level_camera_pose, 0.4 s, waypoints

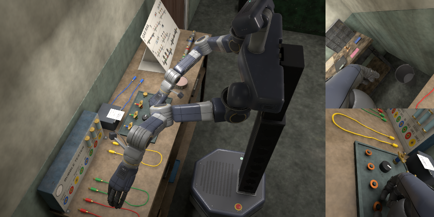R -69 1411 1106, 0 100 0, -79 0 -61, 13, tips 18 27 106, 17 67 108, 6 44 74, -10 40 66, -22 39 59. L -184 1088 510, 0 100 1, 59 -1 81, 96, tips 15 12 123, 21 -106 124, 4 -106 125, -13 -107 122, -28 -104 102. Base. Camera 1428, -3 78 63, 100 3 0
R483853527500600500421500439013t500500500i500500500m500500500r500500500l500500500 L454772378500600501559499581096t500500500i500500500m500500500r500500500l500500500 B500500500

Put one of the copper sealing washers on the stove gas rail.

R483854527500600500420500439005t500504501i501493500
